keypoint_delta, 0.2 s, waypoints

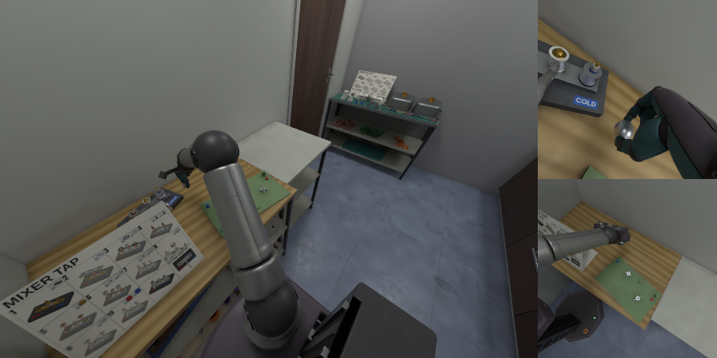R -400 627 634, -1 100 1, -74 -2 67, 13, tips 15 28 124, 15 67 125, 6 45 62, -10 43 56, -22 42 51. Base. Camera 756, 0 68 73, 100 0 0

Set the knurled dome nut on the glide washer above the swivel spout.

R433495470491499509510499492t501514496i503487496m500500500r500500500l501500500 B500500500
